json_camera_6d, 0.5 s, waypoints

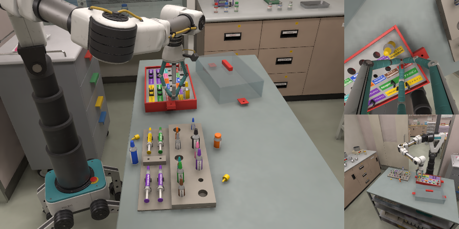R 4 -76 1130, 0 83 56, -85 29 -44, 8, tips 0 -10 199, 10 6 199, -8 5 199. Base. Camera 629, -4 -82 -57
{"arm": {"position": [0.004, -0.076, 1.130], "rotation": [0.530, 0.479, -0.700, -0.848, 0.295, -0.441], "gripper": 0.008, "thumb": [0.000, -0.010, 0.199], "index": [0.010, 0.006, 0.199], "middle": [-0.008, 0.005, 0.199]}, "base": [0.000, 0.000, 0.000]}

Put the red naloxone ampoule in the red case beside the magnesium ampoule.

{"arm": {"position": [0.003, -0.116, 1.102], "rotation": [0.530, 0.479, -0.700, -0.848, 0.295, -0.441], "gripper": 0.019, "thumb": [0.000, -0.017, 0.199], "index": [0.016, 0.009, 0.199], "middle": [-0.015, 0.009, 0.199]}, "base": [0.000, 0.000, 0.000]}
